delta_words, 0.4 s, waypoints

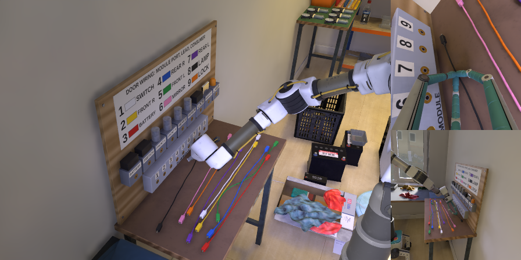R 8 1012 1240, -8 71 70, 8 71 -70, 0, tips 0 -5 201, 6 2 201, -4 2 201. Base. Camera 1025, 0 58 82, 100 0 0

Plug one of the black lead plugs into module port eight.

R right 10 down 2 near 8 tipaway 0 open 17t500517493i482490492m520489491 B500500500
